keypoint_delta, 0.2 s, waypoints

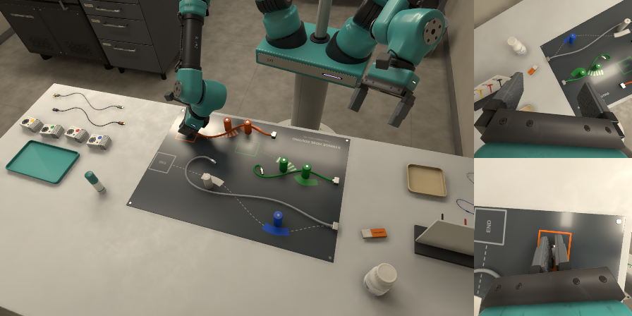R -240 779 708, -59 80 2, 6 1 100, 11. L 275 528 499, -42 71 -57, -59 26 76, 94. Camera 801, -6 80 59, 100 8 0

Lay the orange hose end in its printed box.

R501500499496499480499499522
